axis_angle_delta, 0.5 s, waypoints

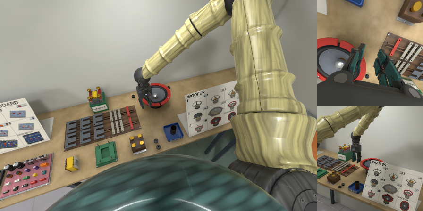R 667 -126 163, 1 0 -100, -3 100 0, 36. Base. Head -19 52. Camera 121 -25 846, 58 -20 -79, -33 -94 0

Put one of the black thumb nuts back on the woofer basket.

position: -18.8 -0.1 -4.2; rotation: 0.39 0.92 -0.06 0.5; gripper: 3.9
base: 0.0 0.0 0.0
